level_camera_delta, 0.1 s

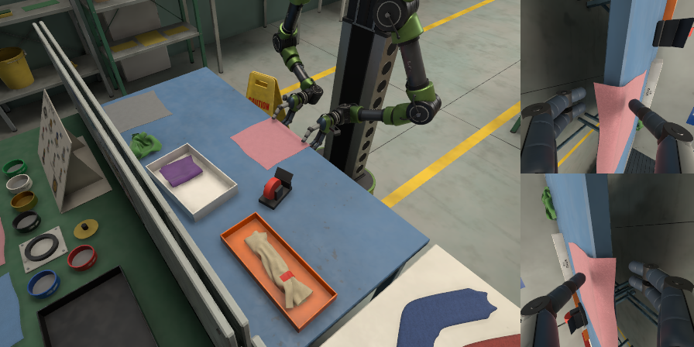R 55 954 1267, -69 50 -52, 40 86 30, 61, tips 0 -40 146, 12 38 147, -12 38 147. L 180 955 1099, -69 51 -52, -41 -86 -30, 60, tips 0 39 146, 12 -38 147, -12 -38 146. Base. Camera 944, -2 72 69, 100 3 0

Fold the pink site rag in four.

R488501492500500500499t500500500i500500500m500500500 L487501490500500500501t500500500i500500500m500499500 B500500500
